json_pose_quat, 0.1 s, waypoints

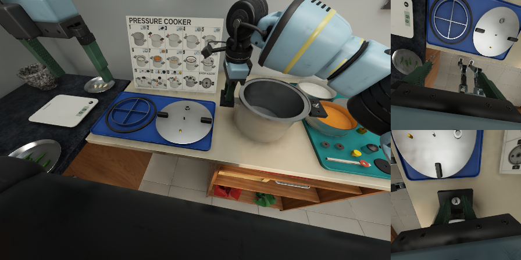R 570 -33 128, 1 0 -100, 98 18 1, 27. L 398 304 271, 0 0 -100, 0 -100 0, 110. Base. Camera 178 13 423, 59 11 -80, 18 -98 0
{"right": {"position": [0.570, -0.033, 0.128], "rotation": [0.004, 0.641, 0.767, 0.005], "gripper": 0.027}, "left": {"position": [0.398, 0.304, 0.271], "rotation": [0.000, -1.000, 0.000, 0.000], "gripper": 0.110}, "base": [0.000, 0.000, 0.000]}

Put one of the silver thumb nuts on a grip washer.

{"right": {"position": [0.570, -0.033, 0.136], "rotation": [0.006, 0.644, 0.765, -0.001]}, "left": {"position": [0.398, 0.303, 0.271]}}
